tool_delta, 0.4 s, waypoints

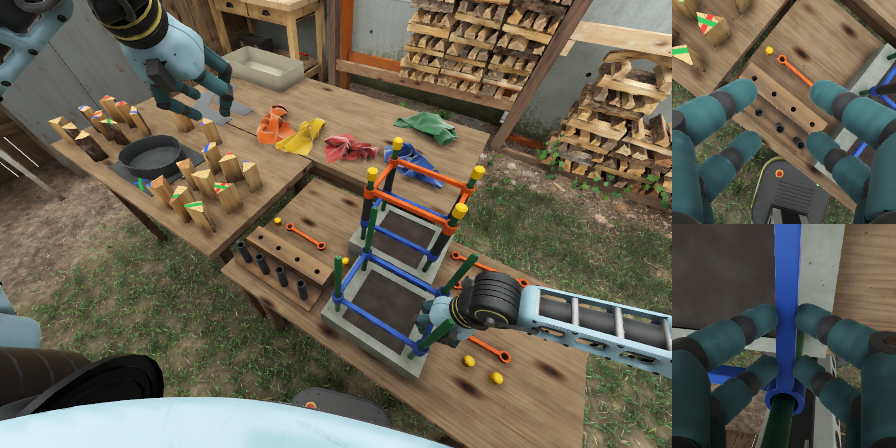R 217 612 170, -15 99 9, 84 17 -52, 7, tips 19 -10 130, 19 13 130, -19 12 130, -19 -11 130. L -203 207 403, 3 87 50, 99 -8 9, 30, tips 18 23 131, 19 -23 131, -19 -23 131, -19 23 131. Base. Camera 797, 0 80 61, 100 0 0

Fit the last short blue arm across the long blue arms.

R500496475500500500508t500495500i500505500m500505500r500495500 L465492555502485483510t500505500i500495500m500495500r500505500 B500500500
